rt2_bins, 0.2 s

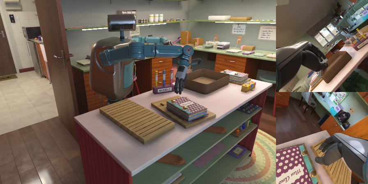R 611 -359 979, 0 -1 -100, -18 -98 1, 29, tips 15 25 124, 21 69 125, 4 69 125. L 387 515 1038, 45 -50 -74, -49 56 -67, 14, tips 15 -32 124, 21 -61 126, 4 -61 125. Base. Camera 735 -1372 1385, -32 87 -38, 94 34 -3

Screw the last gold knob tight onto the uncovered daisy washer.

1 128 128 128 128 128 128 178 128 128 128 128 128 128 128 128 128 128 128 128 128 128 128 218 128 128 128 128 128 128 128 128 128 128 128 128
